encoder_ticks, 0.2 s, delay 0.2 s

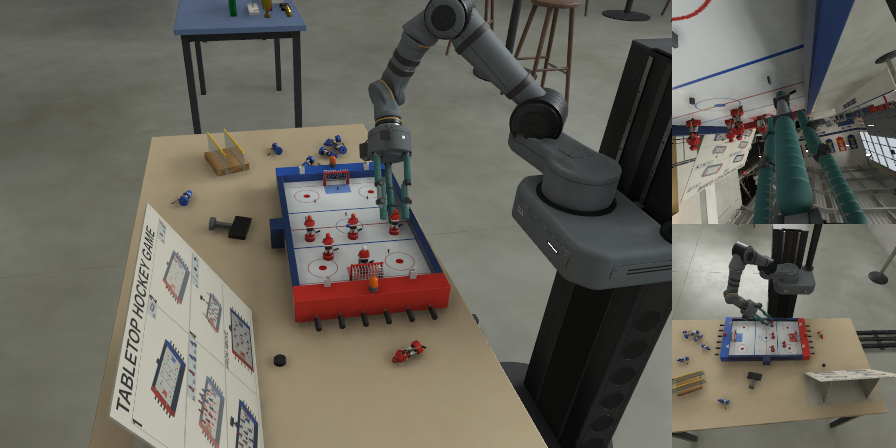R joints 82 -44 43 113 26 73 -27, 389 -152 71, 10 73 -68, -90 -22 -37, 41. Torso joints 703. Base. Camera 723 852 739, -16 -82 -55, -98 19 1
2978,1544,2533,3332,2342,2882,1746,41,703,0,0,2048

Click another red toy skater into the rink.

2978,1558,2523,3316,2312,2910,1753,42,703,0,0,2048
